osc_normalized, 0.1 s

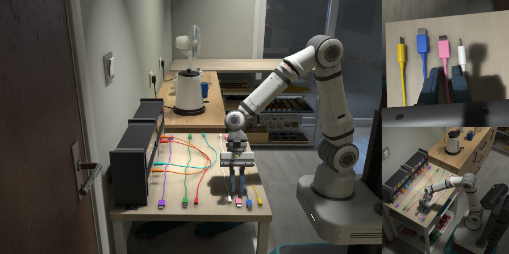R 468 185 30, 2 49 -87, 100 -5 -1, 17. Base. Camera 637 1154 624, -2 -93 -36, -100 2 -1

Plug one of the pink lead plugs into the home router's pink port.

[-0.002, -0.002, -0.015, 0.000, 0.000, 0.000, 0.69, 0.000, 0.000, 0.000]
